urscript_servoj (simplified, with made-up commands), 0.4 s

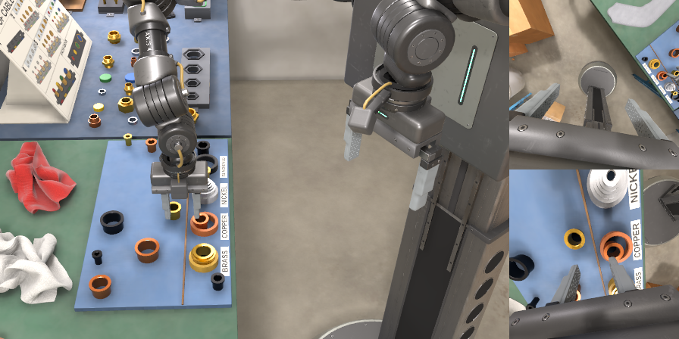R joints 80 45 -118 110 -59 -18 -84, 414 -318 69, 0 -1 -100, -83 55 0, 49. L joints 133 24 -96 131 -70 36 -158, 362 136 465, 0 0 -100, 0 -100 0, 110. Torso joints 904. Camera 895 547 1020, -47 -60 -65, -80 60 2
right: servoj([1.3965, 0.7812, -2.0598, 1.9271, -1.0320, -0.3214, -1.4674])
right: rq_move(142)
left: servoj([2.3171, 0.4104, -1.6830, 2.2934, -1.2265, 0.6316, -2.7542])
left: rq_move(0)
set_torso([0.904])

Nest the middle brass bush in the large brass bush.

right: servoj([1.3928, 0.9001, -2.0820, 1.9000, -0.9823, -0.3063, -1.6177])
left: servoj([2.3163, 0.4126, -1.6845, 2.2933, -1.2273, 0.6303, -2.7571])
